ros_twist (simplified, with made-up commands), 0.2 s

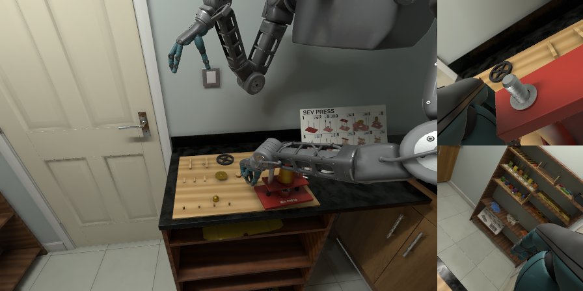R 412 -206 1342, 0 0 -100, 100 0 0, 96, tips 15 -12 123, 21 106 124, 4 106 125, -13 107 122. L 255 -18 939, 0 0 -100, -4 100 0, 8, tips 15 -35 124, 24 -58 125, 6 -60 125, -10 -43 55. Base. Camera 576 505 1465, -29 -81 -51, -94 35 -2

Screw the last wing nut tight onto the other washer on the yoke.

right_twist: {linear: {x: 0.000, y: 0.000, z: 0.000}, angular: {x: 0.00, y: 0.00, z: 0.00}}
right_gripper: {position: 0.096}
right_thumb: {thumb_x: 0.000, thumb_y: 0.000, thumb_z: 0.000}
right_index: {index_x: 0.000, index_y: 0.000, index_z: 0.000}
right_middle: {middle_x: 0.000, middle_y: 0.000, middle_z: 0.000}
right_ring: {ring_x: 0.000, ring_y: 0.000, ring_z: 0.000}
left_twist: {linear: {x: -0.008, y: 0.007, z: 0.075}, angular: {x: 0.00, y: 0.00, z: 0.22}}
left_gripper: {position: 0.000}
left_thumb: {thumb_x: 0.000, thumb_y: 0.000, thumb_z: 0.000}
left_index: {index_x: 0.000, index_y: 0.000, index_z: 0.000}
left_middle: {middle_x: 0.000, middle_y: 0.000, middle_z: 0.000}
left_ring: {ring_x: 0.000, ring_y: 0.000, ring_z: 0.000}
cmd_vel: {linear: {x: 0.000, y: 0.000}, angular: {z: 0.00}}
